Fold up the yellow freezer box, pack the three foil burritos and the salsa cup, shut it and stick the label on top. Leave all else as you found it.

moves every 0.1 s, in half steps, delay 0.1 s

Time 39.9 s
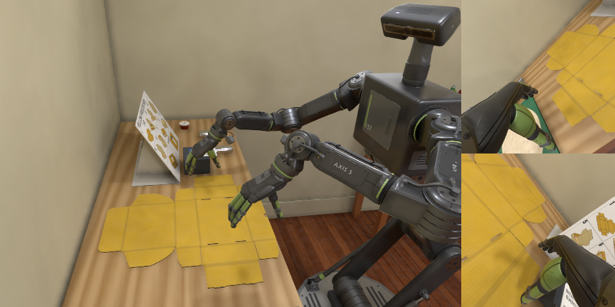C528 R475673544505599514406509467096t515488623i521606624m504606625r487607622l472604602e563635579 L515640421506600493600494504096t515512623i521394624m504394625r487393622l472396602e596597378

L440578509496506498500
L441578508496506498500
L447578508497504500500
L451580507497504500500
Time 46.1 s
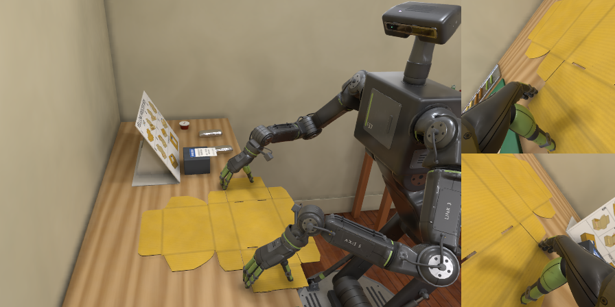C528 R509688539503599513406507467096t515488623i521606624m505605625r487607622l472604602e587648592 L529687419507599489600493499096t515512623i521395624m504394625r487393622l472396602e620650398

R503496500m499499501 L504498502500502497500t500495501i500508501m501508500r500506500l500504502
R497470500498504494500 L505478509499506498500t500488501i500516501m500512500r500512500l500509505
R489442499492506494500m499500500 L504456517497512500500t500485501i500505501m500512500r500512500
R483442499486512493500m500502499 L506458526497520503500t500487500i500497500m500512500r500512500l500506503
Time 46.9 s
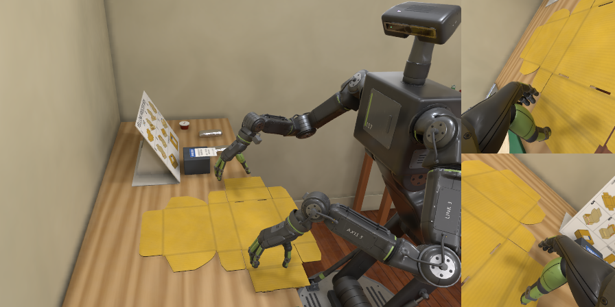C528 R504676537515599495403513480096t515488623i521605624m504606625r487607622l472604602e580646589 L531679428500599484597496475069t515492624i521403625m504414625r488413622l473411609e620648395

R475488498476522487500 L519494544494534508500t500496500i500511500m500505500r500505500l500505500
R476488497476522487500 L519494544494532505500t500499500i500510499m500505500r500504500
R476490497476524487500 L518494543494532505500i500510500r500502500
R476488497476524487500 L518494543495534507500t500487498i500503500m500505499
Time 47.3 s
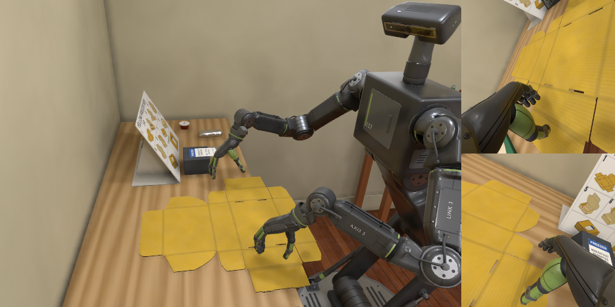C528 R499674536523594473403522493096t515488623i521605624m504606625r487607622l472604602e577645585 L535679437491597480587498451055t515487624i521416625m504419625r488418622l473417609e621648394

R477488498476522487500 L518494543495534507500t500499500i500502500m500501500
R479490497474522485500 L518494543494534508500t500502500
R478490495476522487500 L518496543494534508500m500498501
R478490495476524487500 L518496543495532507500i500501500
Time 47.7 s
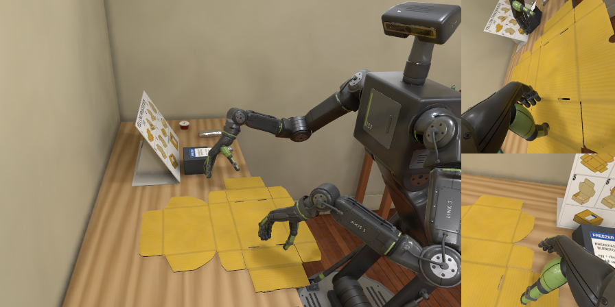C528 R492671534527582449406534506096t515488623i521605624m504606625r487607622l472604602e573645580 L538678448478595479569499428051t515486624i521419625m504420625r488419622l473417609e621647393

R478490495474524488500 L518494543495532507500
R479490497474522488500 L518494543495534507500
R479490497476522487500 L518494543495534507500
R478490495476522487500 L519494541495532507500
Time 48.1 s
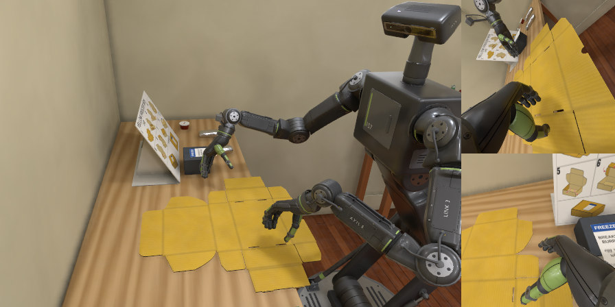C528 R487669532524567430412546514096t515488623i521605624m504606625r487607622l472604602e571645576 L541677458469593482548499412052t515486624i521420625m504420626r488419622l473417609e619646393

R479490494476522487500 L518496543495532507500
R479490494476524487500 L517502548494528505500
R480492496476524487500 L520510554495522504500
R482492494476522487500 L520522564498516504500
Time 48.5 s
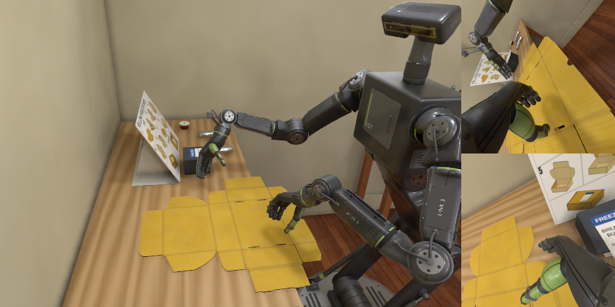C528 R482666530516550415421558519096t515488623i521605624m504606625r487607622l472604602e569644572 L545678469461591485528497404052t515486624i521420625m504420626r488419622l473417609e615647396

R480490496476522487500 L521528568500510503500
R479490494476522487500 L513518544
R481490493474522485500 L504504515500500500500
R482490491474524485500
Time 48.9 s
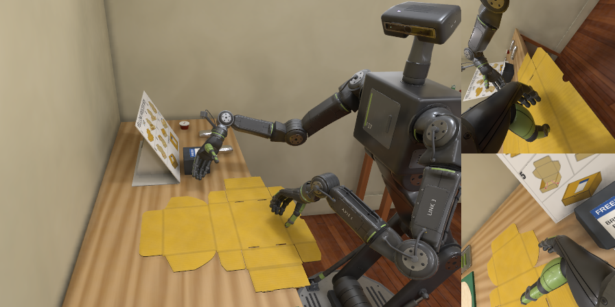C528 R476664529506531405432570519096t515488623i521605624m504606625r487607622l472604602e567644569 L547682478460590486524496403052t515486624i521420625m504420626r488419622l473417609e614651402

R481492490476524487500
R477498488478520487500
R471504488481518490500
R460522481486514493500
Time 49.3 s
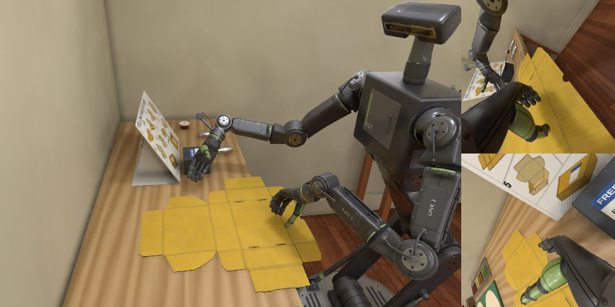C528 R470663526493514401442580516096t515488623i521605624m504606625r487607622l472604602e566643565 L547682478460591487524496403052t515486624i521420625m504420626r488419622l473417609e614651402

R455534478490510495500
R472524482
hold
hold
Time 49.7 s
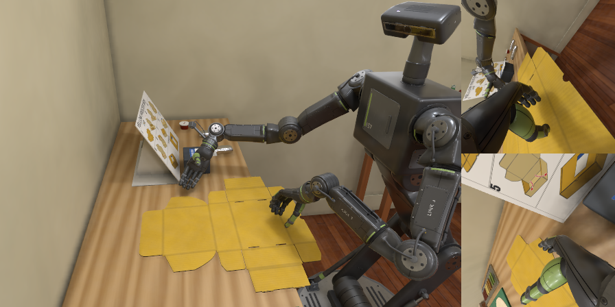C528 R463669523489510401445582514096t515488623i521605624m504606625r487607622l472604602e560637561 L547682478460591487524496403052t515486624i521420625m504420626r488419622l473417609e614651402

hold
L503498500
hold
R502498499
L503498500
hold
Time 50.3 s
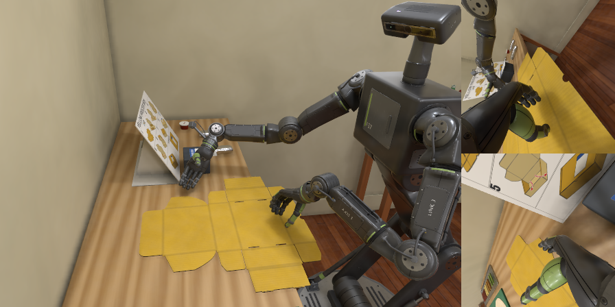C528 R463669523489510401444582515096t515488623i521605624m504606625r487607622l472604602e560637561 L547682478460591487524496403052t515486624i521420625m504420626r488419622l473417609e614651402

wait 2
L503514503
L502528509
L502526509
L501516504
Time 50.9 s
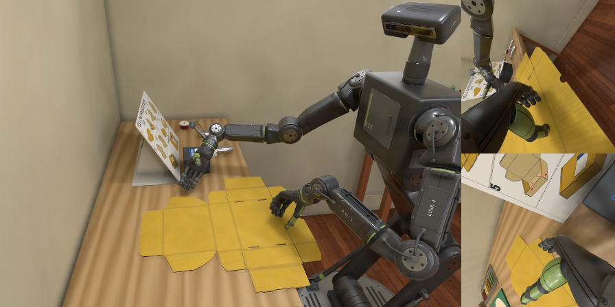C528 R463669523489510401444582515096t515488623i521605624m504606625r487607622l472604602e560638561 L547686479460591486524496403052t515486624i521420625m504420626r488419622l473417609e615653403

L501512502
L502512499
hold
L502504499
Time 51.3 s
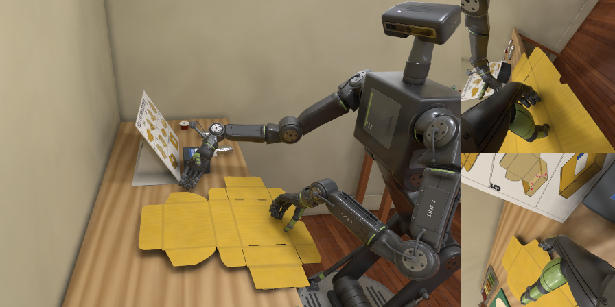C528 R464669523489510401444582515096t515488623i521605624m504606625r487607622l472604602e560637561 L547688480460591487524497403051t515486624i521421625m504420626r488419622l473417609e616653404

Li501498501
hold
hold
L503504500
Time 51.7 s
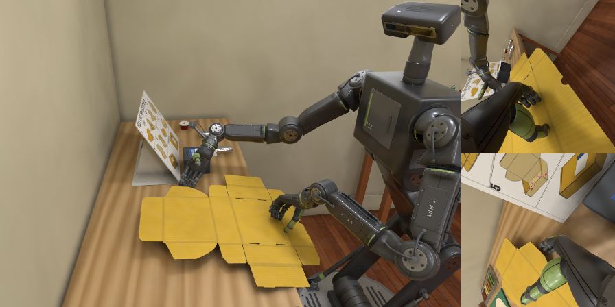C528 R464669523489510401444582515096t515488623i521605624m504606625r487607622l472604602e560637561 L547689480460591487524497403051t515486624i521421626m504420626r488419622l473417609e616653404

L503506500i500498500
hold
hold
Li501497500
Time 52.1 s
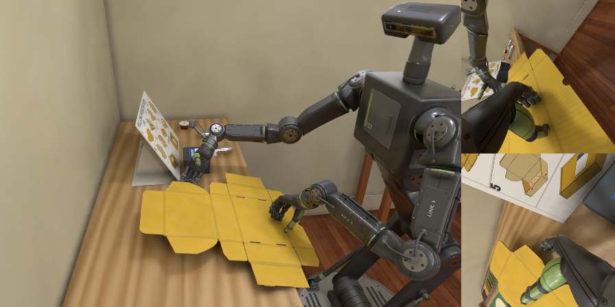C528 R464669523489510401444582515096t515488623i521605624m504606625r487607622l472604602e560637561 L547689480460591487524497403051t515486624i521421626m504420626r488419622l473417609e616653404

hold
R503498500
R503506495
R505514488 Li501497499
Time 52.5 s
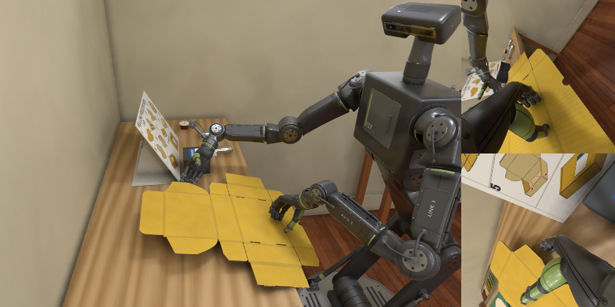C528 R464669523489510401444582515096t515488623i521605624m504606625r487607622l472604602e560637561 L547689480460591487524497403051t515486624i521420626m504420626r488419622l473417609e616653404

R508512475500498500500
R508508467
R511504457
R513500450 Li500498501
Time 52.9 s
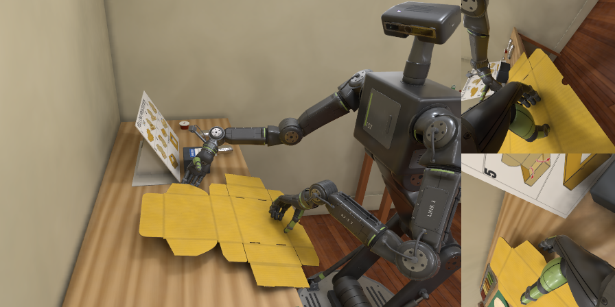C528 R465672517489510401444582514096t515488623i521605624m504606625r487607622l472604602e561639557 L547689480460591487524497403052t515486624i521419624m504420626r488419622l473417609e616653404

R510496447
R510496450
R507498468 L502502499
Ri500501500
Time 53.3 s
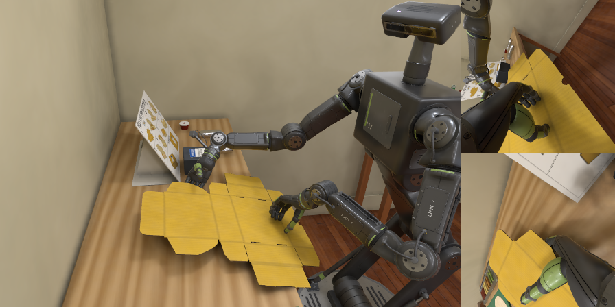C528 R467672505489510401444582514096t515488623i521605624m504606625r487607622l472604602e563642553 L547689480460591487524497403052t515486624i521418625m504420626r488419622l473417609e616653404

hold
hold
Ri500499500 Li500500501
L502496499498498501500t500506500i500494500m500494499r500494500l500495500
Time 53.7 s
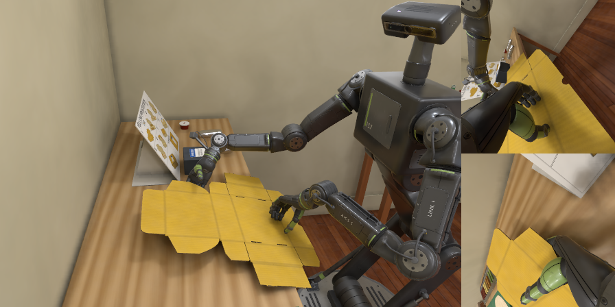C528 R467672505489510401444582514096t515488623i521607624m504606625r487607622l472604602e563642553 L547690480460591487524497403052t515486624i521418625m504420626r488419622l473417609e616653404

R503494500 L503484500499500508500t500513500i500485500m500487500r500487500l500489498
R503492500 L501470502499502517500i500484499
L498464504498502520500t500508500i500493499
L495470507498502523500i500501500l500498499
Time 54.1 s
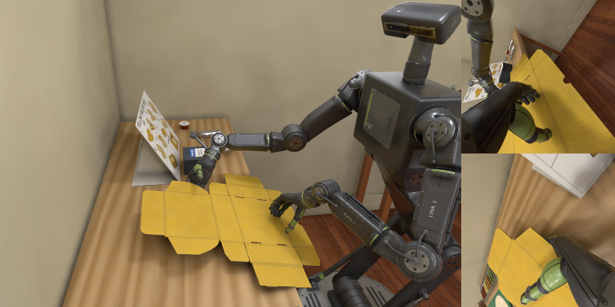C528 R467671505489510401444582514096t515488623i521606624m504606625r487607622l472604602e563642553 L547686480454588486524498403075t515497624i521405626m504409626r488408622l473407608e617653403

L485480513498502525500i500503500
L473490518499504527500i500502500l500500501
L463498521499504530500l500502501
R503496500 L460504524497502531500l500500501
